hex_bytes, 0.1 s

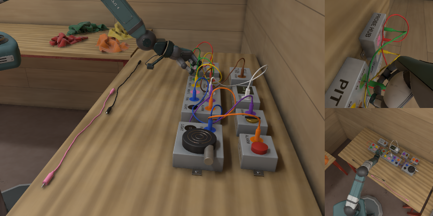R 144 404 1075, 67 57 -47, 61 -6 79, 0, tips 18 36 106, 18 57 107, 6 45 63. Base. Camera 481, 0 46 89, 100 0 0

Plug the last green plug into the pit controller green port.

8127FE80C800800800FFF800800800800800800800800800800800800
